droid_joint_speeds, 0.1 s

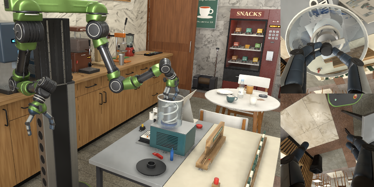R joints -3 -36 143 -41 -98 -91, 269 -284 1032, 18 0 -98, 3 100 1, 100, tips 0 -59 145, 12 58 147, -12 58 146. L joints 29 16 106 -27 -94 -141, 492 500 1090, -1 -4 -100, 22 97 -4, 24, tips 0 20 144, 12 -22 146, -12 -20 146. Torso joints 773. Base. Camera 1527 -826 1623, -68 68 -29, 70 71 3

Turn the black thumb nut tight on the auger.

[-0.01, 0.00, 0.00, 0.00, 0.00, 0.00, 0.21, 0.000, 0.000, 0.000, 0.000, 0.000, 0.000, 0.000, 0.000, 0.000, 0.04, -0.04, 0.06, 0.20, 0.08, -0.28, 0.93, 0.000, 0.000, 0.000, 0.000, 0.000, 0.000, 0.000, 0.000, 0.000, 0.000, 0.000, 0.000, 0.00]
